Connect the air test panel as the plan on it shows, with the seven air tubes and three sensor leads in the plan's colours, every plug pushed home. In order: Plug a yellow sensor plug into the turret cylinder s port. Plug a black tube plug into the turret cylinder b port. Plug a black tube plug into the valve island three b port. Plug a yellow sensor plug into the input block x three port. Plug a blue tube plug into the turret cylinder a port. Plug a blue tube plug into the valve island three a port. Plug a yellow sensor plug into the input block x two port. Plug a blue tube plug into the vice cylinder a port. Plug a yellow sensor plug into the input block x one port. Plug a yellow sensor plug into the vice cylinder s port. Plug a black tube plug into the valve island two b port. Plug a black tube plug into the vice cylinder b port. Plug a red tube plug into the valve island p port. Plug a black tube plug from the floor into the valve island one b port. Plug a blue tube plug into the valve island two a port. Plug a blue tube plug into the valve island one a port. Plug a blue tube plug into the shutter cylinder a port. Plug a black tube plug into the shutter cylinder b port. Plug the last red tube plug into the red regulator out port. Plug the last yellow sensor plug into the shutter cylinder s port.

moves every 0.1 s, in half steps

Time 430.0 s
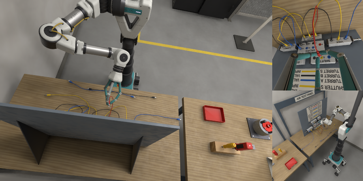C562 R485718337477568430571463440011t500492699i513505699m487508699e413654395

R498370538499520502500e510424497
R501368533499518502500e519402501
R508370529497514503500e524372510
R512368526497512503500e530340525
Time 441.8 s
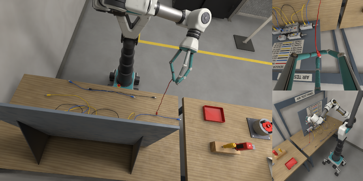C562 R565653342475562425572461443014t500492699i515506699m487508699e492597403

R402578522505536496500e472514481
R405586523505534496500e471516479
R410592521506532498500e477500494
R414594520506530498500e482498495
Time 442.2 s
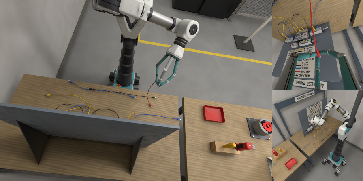C562 R548668346462564433559461429013t500492699i515506699m487508699e487599401

R419596521504528499500e480508489
R419598521503526497500e477522477
R418600519503526497500
R418598519505526496500
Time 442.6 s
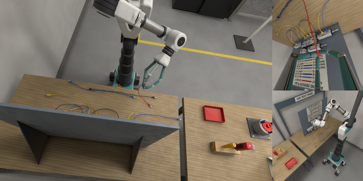C562 R535683349454566440548461421013t500492699i515506699m487508699e483601398

R421598521505526496500
R421598521503526497500
R421598521503526497500
R421598521504526499500e474542474
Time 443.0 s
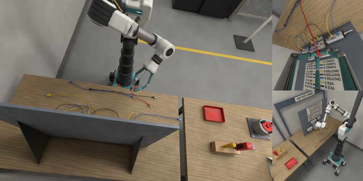C562 R518703353446568450533462413013t500492699i515506699m487508699e478608393

R418598519503528497500e472544475
R418598519503528497500
R418596519503526497500
R419598521503526497500
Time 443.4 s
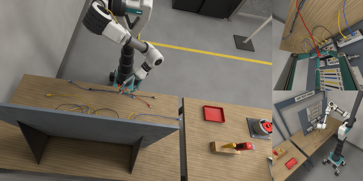C562 R505718356441570460519464409013t500492699i515506699m487508699e472615388

R419596521503528495500e451566472
R417596522503528495500e445570474
R416596520503530495500
R414596520501530496500
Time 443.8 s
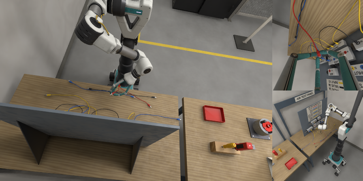C562 R488738361436572473501465406013t500492699i515506699m487508699e464627384

R414594520501530496500
R414592520501530496500
R414592520501530496500e434572494
R414594520501530496500e415590499
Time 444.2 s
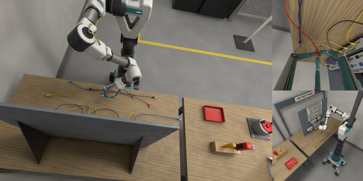C562 R473754365434574485483466408013t500492699i515506699m487508699e454638382

R415594522501530496500e406600506
R419590521501528496500e408602514
R442562514501520498500e437568514
R471530508499510498500e465536508
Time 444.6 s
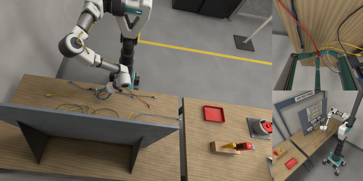C562 R460768368434575496468467411013t500492699i515506699m487508699e439654384

hold
hold
hold
hold
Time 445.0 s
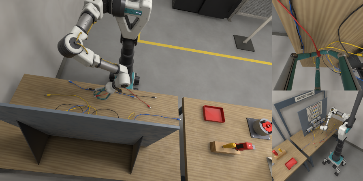C562 R460769368435576496467467411013t500492699i515506699m487508699e438655384

hold
hold
R473530508500510500500e464542512
R448560513499518498500e442570523
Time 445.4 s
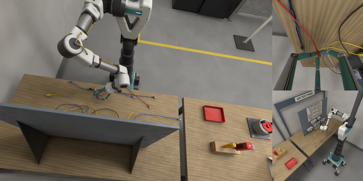C562 R459770368435576496466467412013t500492699i515506699m487508699e437656384

R440582515501520498500e430594532
R451578512499516498500e450582529
R474562510e474564520
R491542505
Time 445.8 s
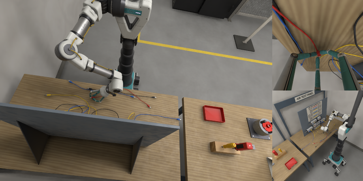C562 R450783371436577504457468416013t500492699i515506699m487508699e428671389

R501522502
R502510501
hold
hold
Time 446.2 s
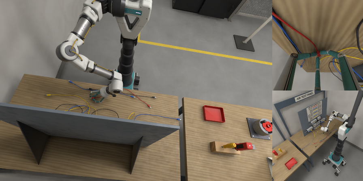C562 R450786371436576503457467416013t500492699i514506699m487508699e428673389

hold
hold
Ri490489495
hold
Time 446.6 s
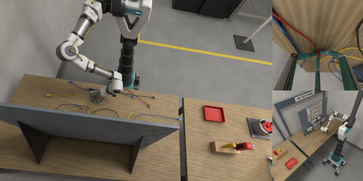C562 R450786371436577503457467416013t500492699i514507699m487508699e428673389

hold
hold
hold
hold
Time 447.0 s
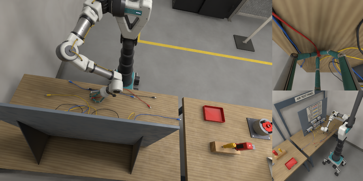C562 R450786371436577503457467416013t500492699i514507699m487508699e428673389

hold
Rt500506498i491490496
Rt500503499i496496498
Rt500499500i501500500
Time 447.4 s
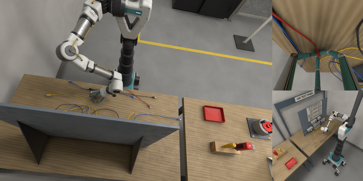C562 R450787371436577503457468416014t500491699i514507699m487508699e428673389

Ri501501500m499501500
Rt500499500i502501500m498501500
Rt500498500i503501500m497502500
Rt500496500i504501500m496502500
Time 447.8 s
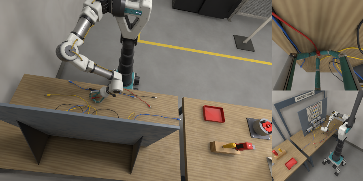C562 R450787371436577503457468416019t500488699i515508698m484509699e428673389

Ri505501501m498501500
Ri505502501m501500500
Ri506502501m501499500
hold
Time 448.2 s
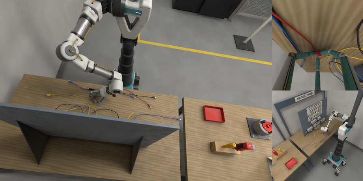C562 R450787371436576503457467416022t500485699i517509698m484509699e428673389

Ri506501502
Ri506501502
R502486501i507501502
R502470501
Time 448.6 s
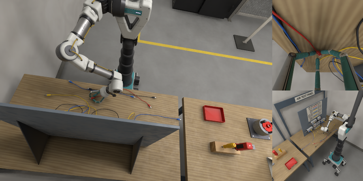C562 R450786371436577503457468416025t500485699i521510700m484509699e428673389

R506458500502492506500
R511456503505482511500t500497500i498500500
R518464503506474515500t500496500i494499499
R518470503505474517500i494499499
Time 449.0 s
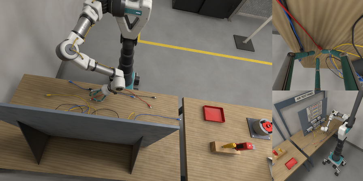C562 R451779371432574499466468412026t500483699i521510700m484509699e429670388

R515480502504478515500
R511486501503484512500i498500500
R507492502
hold
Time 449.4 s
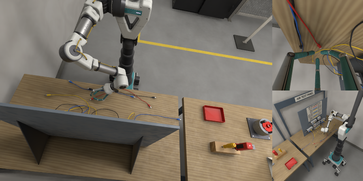C562 R452776370427568493478467408025t500481699i516510699m484509699e434669386

R502496501
hold
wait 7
R499502502498492501500t500503500i497498500m502499500e502496499
R496506501498484501500t500505499i493496498m507496498
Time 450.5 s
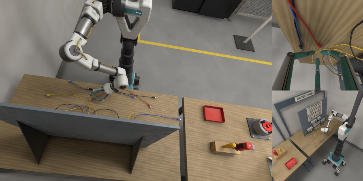C562 R452776370427568492479467408023t500482699i516509699m484509699e434669386

R492512502500474500500t500501500i499499500m501499500
R490518503500466500500t500505499i494496498m506497498
R488522501500460500500t500499501i502501501m498501501e476516511
R488524503500456500500e463524517
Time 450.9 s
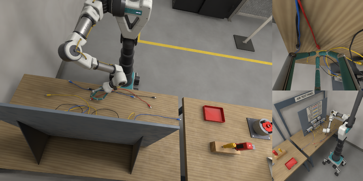C562 R451779369429568481493467406012t500487698i510506698m489506698e433669387

R488528503500460500500e455540525
R489530505500466500500e458544527
R494530502498478501500e467542524
R499528502e477542521
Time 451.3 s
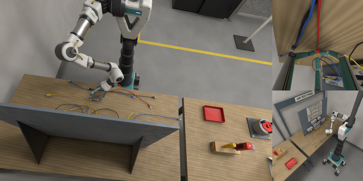C562 R449785369436568465515467407018t500484700i514508699m486508699e426676391

R500518500e484534517
R501510502e485526515
R502504501500500500500e488514510
R502504499
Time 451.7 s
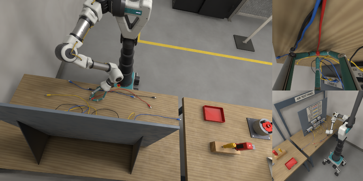C562 R449787369436568464517467407017t500486699i513509699m486508699e424681393

Rt500498501i502499501
hold
Rt500497501
Ri503499501
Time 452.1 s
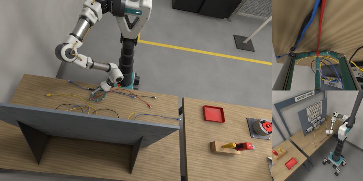C562 R449787368436568464517467407017t500485699i512508699m486508699e424681393

hold
hold
Rt500497501i504500501
Rt500514497i483489493
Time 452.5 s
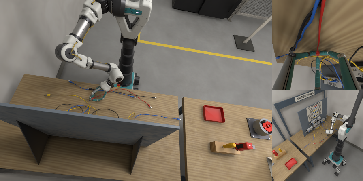C562 R449787368436568464517467407017t500485699i512508699m486508699e424681393

hold
Rt500511498i486491494
Rt500507498i493487495
Ri498486497
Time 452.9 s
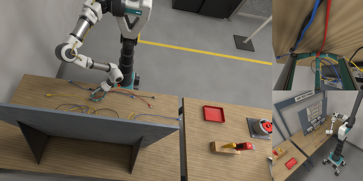C562 R449787368436568464517467407012t500489699i503510697m486508699e424681393

R501502502t500508498i500486498
hold
hold
Rt500509497
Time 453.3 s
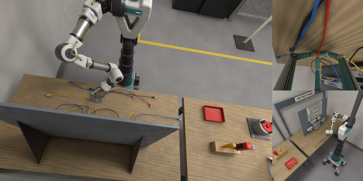C562 R449787368436568464517467407012t500489699i507509698m486508699e424681393

hold
hold
hold
hold
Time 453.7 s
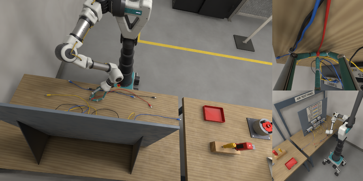C562 R449787368436568464517467407013t500490699i509509698m486508699e424681393

hold
hold
hold
hold
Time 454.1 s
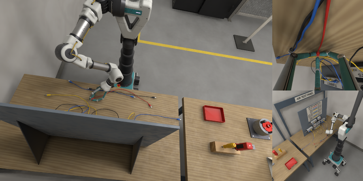C562 R449787368436568464517467407013t500490699i509509699m486508699e424681393

hold
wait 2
R501498502
R501492502
R502476499
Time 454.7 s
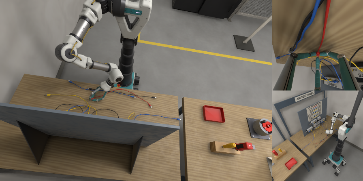C562 R449787368436568464517467407013t500489699i509508699m486508699e424681393

R503454495
R507424481500498500500
R510398468500496500500e482432495
R515384456500496500500e485416492
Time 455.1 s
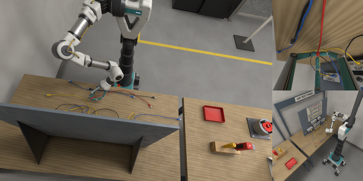C562 R449779366437568464518467407013t500489699i509508699m486508699e421674393

R519378451500496500500e490416493
R531384441501496502500e501420489
R541392432499492502500e511432488
R551410425498486501500e523436485
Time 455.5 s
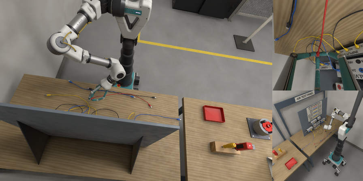C562 R454757355438568461521467408013t500489699i509508699m486508699e421660391

R557426423498476501500e521448488
R552450433498466501500
R543466446498458501500
R530484458498454499500
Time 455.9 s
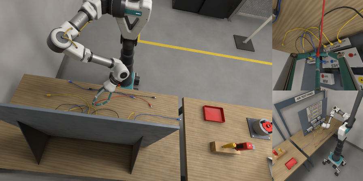C562 R462747344444568453534466412013t500489699i509508699m486508699e424652389

R524494466499454498500e460494520
R520498469499454498500
R521500471499454498500
R520502467498454499500
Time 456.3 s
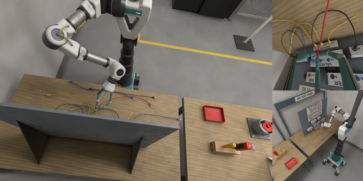C562 R467746336461568438558466426013t500489699i509508699m486508699e418651393

R518504462497454497500e430552545
R515510452499458496500e425572550
R511514443499460498500e428582554
R510516433498464499500e448566544
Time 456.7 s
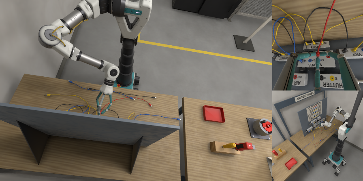C562 R471748327480569430574465443013t500489699i509508699m486508699e407660399

R509518431498468499500e466552533
R508516441498476499500e482526518
R505512459498484499500e492512509
R506506477498490499500e493504506
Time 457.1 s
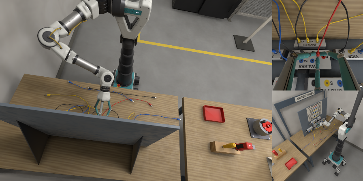C562 R473751316491568427582464456013t500489699i509508699m486508699e404666403

R504502491e497502503
Re497502503
R502496499
hold
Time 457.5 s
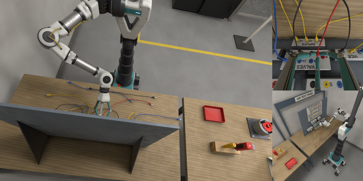C562 R474752315493568427583463458013t500489699i509508699m486508699e404666403

hold
hold
R502498501
hold
